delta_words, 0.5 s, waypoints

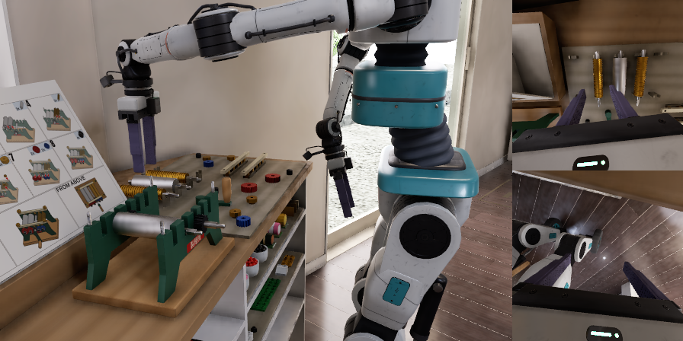R 281 559 1380, 24 94 -23, 25 16 95, 128. L -273 317 1094, 0 100 0, 20 0 98, 58. Base. Camera 1175, -1 30 95, 100 2 0

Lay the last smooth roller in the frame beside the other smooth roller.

R right 1 L away 2 tipaway 0 B500500440
